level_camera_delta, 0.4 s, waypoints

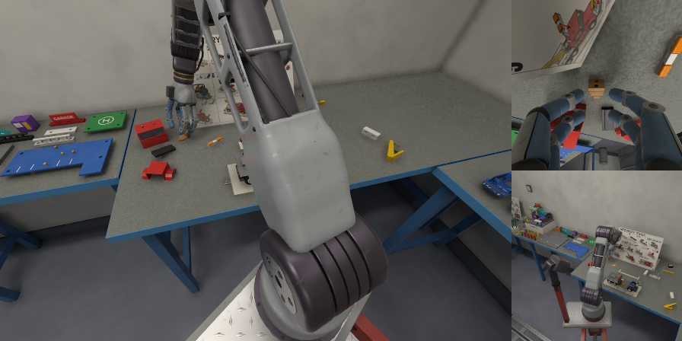R -258 424 599, -24 94 -25, 72 0 -69, 35, tips 18 -26 146, 18 26 146, -18 25 147, -18 -26 146. Base. Camera 1271, 0 73 68, 100 0 0

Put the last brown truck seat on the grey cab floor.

R497519497500503500500t500500500i500500500m500500499r500500500 B500500500
